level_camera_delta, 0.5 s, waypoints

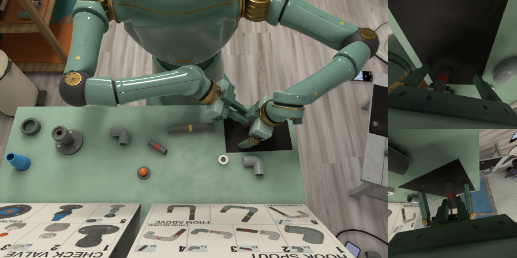R 124 817 409, 77 59 -25, 27 4 96, 19. L 135 851 385, -36 93 11, -29 0 -96, 105. Base. Camera 867, -3 91 41, 100 3 0

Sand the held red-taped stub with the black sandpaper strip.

R488503463499499498481 L500503500501500500500 B500500500
